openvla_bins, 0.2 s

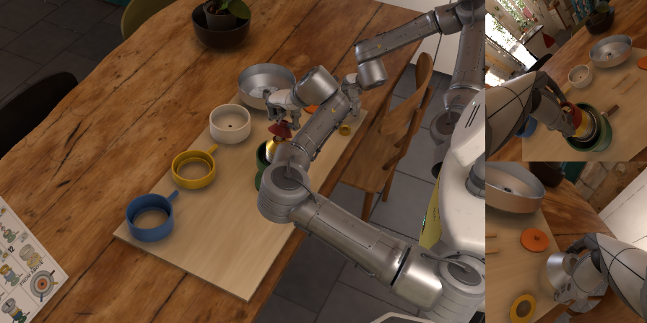R 353 -193 2021, 1 69 73, -18 -71 68, 78, tips 11 4 134, 26 99 136, 7 98 135, -11 47 60. L 114 -105 1692, 2 69 72, 77 44 -45, 15, tips 16 -29 122, 18 -71 123, 7 -48 69, -11 -46 61. Base. Camera 1396, -1 -69 -72

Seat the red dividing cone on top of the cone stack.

128 128 128 128 128 128 156 128 128 128 128 128 128 128 128 128 128 128 128 127 128 124 149 140 116 1 128 126 127 128 129 127 128 128 127 128 128 128 128 128 128
